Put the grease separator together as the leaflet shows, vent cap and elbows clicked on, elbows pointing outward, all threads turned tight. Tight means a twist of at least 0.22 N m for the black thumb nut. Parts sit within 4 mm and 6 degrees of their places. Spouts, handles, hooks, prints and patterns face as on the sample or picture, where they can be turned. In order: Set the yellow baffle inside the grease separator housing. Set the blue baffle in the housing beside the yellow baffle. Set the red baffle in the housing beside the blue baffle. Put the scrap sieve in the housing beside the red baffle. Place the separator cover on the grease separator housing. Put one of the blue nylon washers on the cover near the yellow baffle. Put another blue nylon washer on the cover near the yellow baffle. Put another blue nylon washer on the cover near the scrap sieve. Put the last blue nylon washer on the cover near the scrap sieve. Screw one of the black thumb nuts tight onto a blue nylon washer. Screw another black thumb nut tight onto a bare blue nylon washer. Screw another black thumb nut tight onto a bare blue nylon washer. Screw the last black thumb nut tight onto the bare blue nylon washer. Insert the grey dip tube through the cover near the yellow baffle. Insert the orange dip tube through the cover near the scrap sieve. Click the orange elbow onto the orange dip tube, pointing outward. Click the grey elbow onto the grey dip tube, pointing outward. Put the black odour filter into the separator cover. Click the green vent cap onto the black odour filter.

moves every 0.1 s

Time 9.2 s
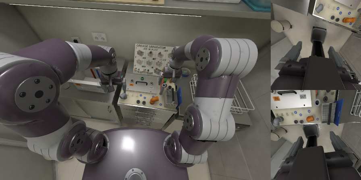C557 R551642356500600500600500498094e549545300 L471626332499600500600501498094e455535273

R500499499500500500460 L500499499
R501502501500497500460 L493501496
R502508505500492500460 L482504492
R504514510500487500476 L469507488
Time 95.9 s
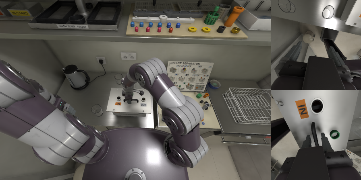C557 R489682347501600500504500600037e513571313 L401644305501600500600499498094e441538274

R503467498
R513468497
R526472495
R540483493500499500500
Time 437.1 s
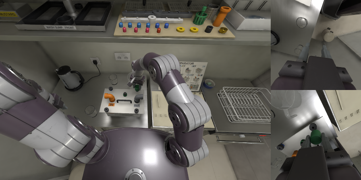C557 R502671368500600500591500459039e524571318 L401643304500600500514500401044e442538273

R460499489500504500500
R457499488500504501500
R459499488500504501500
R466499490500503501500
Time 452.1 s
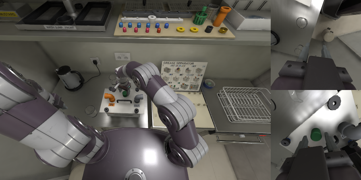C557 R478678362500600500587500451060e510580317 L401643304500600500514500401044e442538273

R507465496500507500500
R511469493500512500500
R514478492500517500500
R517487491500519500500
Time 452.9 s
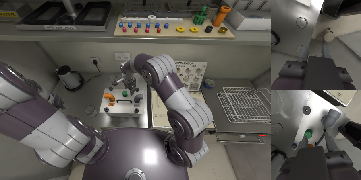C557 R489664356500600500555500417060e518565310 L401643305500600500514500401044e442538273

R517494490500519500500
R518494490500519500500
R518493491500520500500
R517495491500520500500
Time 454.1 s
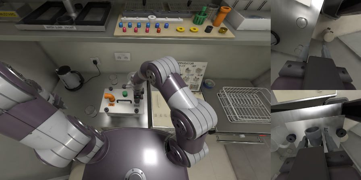C557 R502682350501600500503500400060e522568312 L401643304500600500514500401044e442538273

R501506499
hold
R501499498
hold
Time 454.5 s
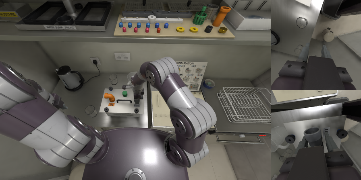C556 R502682350501600500504500400060e522570313 L401643305500600500514500401044e442538274

R501499499
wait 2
R501499500500500500460
R501499500500500500460
R501499500500500500460
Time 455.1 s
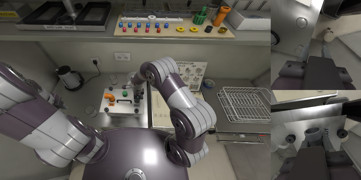C556 R502682350501600500504500400044e522570313 L401643305500600500514500401044e442538274

R501499500500500500490
R501499500500500500490
R501499500500500501490
hold
R501499499500500500500
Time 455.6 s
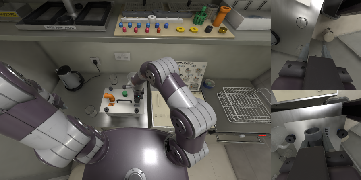C556 R502682350500600500504500400044e522570313 L401643305500600500514500401044e442538274

hold
hold
hold
R501500500500502500500
R501500500500504500500
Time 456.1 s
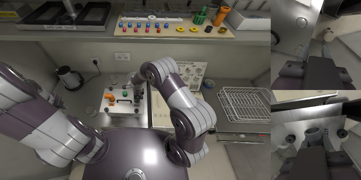C556 R502682350500600500504500400044e522570313 L401643305500600500514500401044e442538274

R501501500500506500500
R501501500500507500500
R501501500500506500500
hold
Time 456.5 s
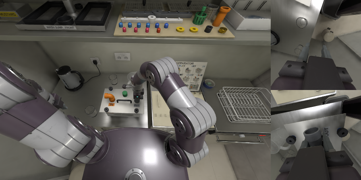C556 R502682350501600500498500400044e522570313 L401643305500600500514500401044e442538274

R501501500500503500500
hold
hold
hold
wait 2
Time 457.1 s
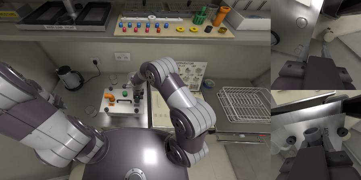C556 R502682350501600500497500400044e521570313 L401643305500600500514500401044e442538274

R501501500500502501513
hold
R501501499500501500500
hold
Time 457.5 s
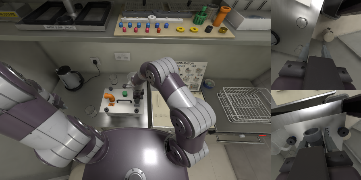C557 R502683350500600500496500400057e522570313 L401643305500600500514500401044e442538273

hold
hold
hold
R501488499
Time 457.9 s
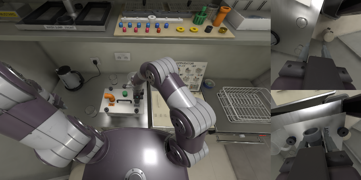C556 R502682350500600500495500400057e522570313 L401643305500600500514500401044e442538274

R501477499
R501469499
R502466498
R507459496
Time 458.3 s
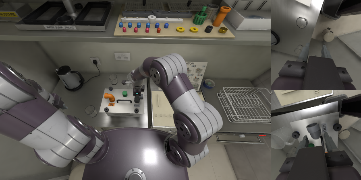C557 R503669350500600500495500400057e524563308 L401643305500600500514500401044e442538274

R514454493
R526460486
R538469480
R546479476
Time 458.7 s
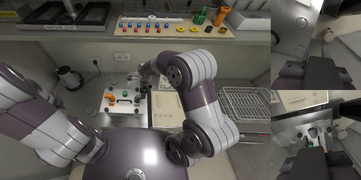C556 R514654344500600501495501400057e533551297 L401643305500600500514500401044e442538274

R549485474
R550490473
R550493473e520485477 Le500501500
R550495473e518484480 Le500501500
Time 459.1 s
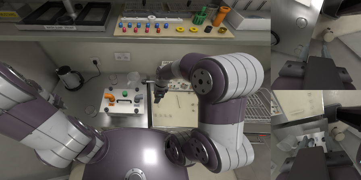C556 R534650333499600501495501400057e543545286 L401643305500600500514500401044e442539274

R550495474
R550495474
R550495473
R550494473
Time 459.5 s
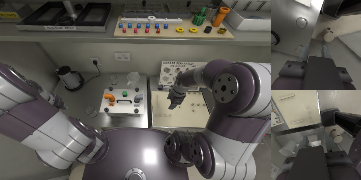C556 R552649324499600501495501400057e549541276 L401643305500600500514500401044e442539274

R550494474
R550495474
R551495474
R550495474
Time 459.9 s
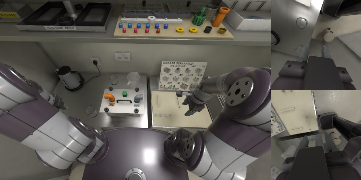C556 R575646312499600501495501400057e551540270 L401643305500600500514500401044e442539274

R550495474
R550495474
R548495475
R540496479
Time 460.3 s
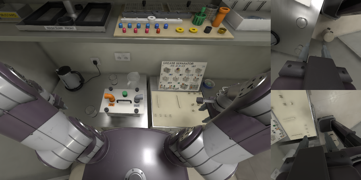C556 R593644303499600501495501400057e555540270 L401643305500600500514500401044e442539274

R530497484
R517499491
hold
R501500499
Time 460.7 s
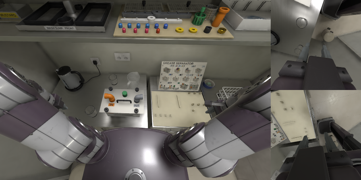C556 R601644299500600500495500400057e558540270 L401643305500600500514500401044e442539274

hold
hold
hold
R500500501
hold
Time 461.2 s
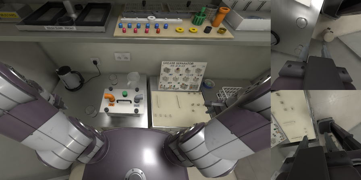C556 R601644299501600500495500400057e558540270 L401643305500600500514500401044e442539274

hold
hold
R500500500
hold
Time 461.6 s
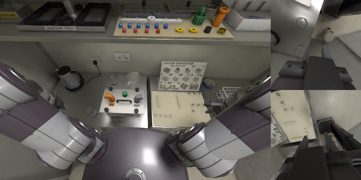C556 R601644299501600500495500400057e558540270 L401643305500600500514500401044e442539274

hold
hold
hold
hold
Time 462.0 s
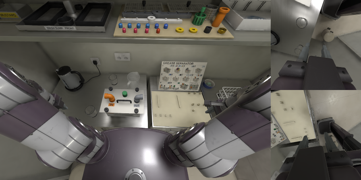C556 R601644299501600500495500400057e558540270 L401643305500600500514500401044e442539274

done
